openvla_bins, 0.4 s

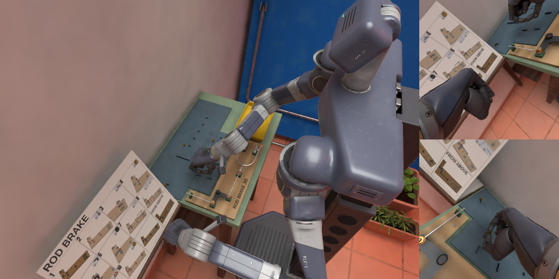R -33 134 1141, -3 64 77, -98 -17 10, 0, tips 18 35 106, 19 56 108, 7 44 67, -9 40 59, -21 40 54. L -86 333 950, 1 65 76, 66 57 -49, 0, tips 21 -44 80, 18 -47 124, 6 -44 74, -10 -40 66, -22 -39 60. Base. Camera 1005, 0 -65 -76

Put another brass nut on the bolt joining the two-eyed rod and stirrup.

213 117 137 128 115 113 0 128 128 128 128 128 128 128 128 126 128 129 127 128 129 127 128 128 128 128 128 128 0 128 128 128 128 128 128 128 128 128 128 128 128 128 128 128 128 128 128
